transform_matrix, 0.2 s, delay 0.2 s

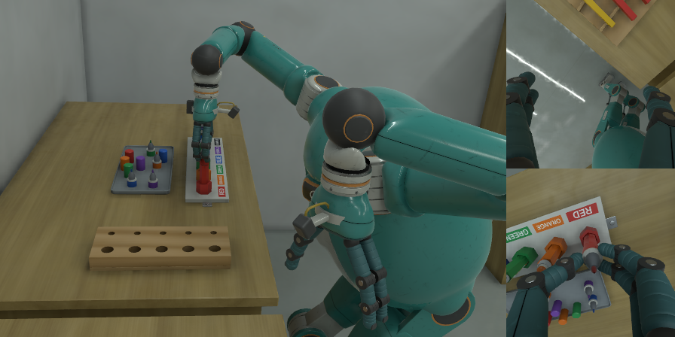R 386 -193 116, 1 4 -100, 26 96 4, 15, tips 0 -16 145, 12 17 146, -12 15 147. L 239 498 214, 0 0 -100, 57 -82 0, 126, tips 0 75 145, 12 -74 147, -12 -74 147. Base. Camera 434 1098 653, -12 -91 -40, -99 11 5
right matrix: -0.964 0.264 0.010 0.386 0.264 0.964 0.036 -0.193 0.000 0.037 -0.999 0.116; gripper: 0.015; thumb: 0.000 -0.016 0.145; index: 0.012 0.017 0.146; middle: -0.012 0.015 0.147
left matrix: 0.824 0.567 -0.001 0.239 0.567 -0.824 0.000 0.498 0.000 -0.001 -1.000 0.214; gripper: 0.126; thumb: 0.000 0.075 0.145; index: 0.012 -0.074 0.147; middle: -0.012 -0.074 0.147
base: 0.000 0.000 0.000

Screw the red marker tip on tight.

right matrix: -0.364 0.931 0.034 0.385 0.931 0.364 0.013 -0.192 0.000 0.036 -0.999 0.116; gripper: 0.000; thumb: 0.000 -0.004 0.140; index: 0.012 0.007 0.143; middle: -0.012 0.006 0.143
left matrix: 0.824 0.567 0.000 0.239 0.567 -0.824 0.000 0.498 0.000 0.000 -1.000 0.215
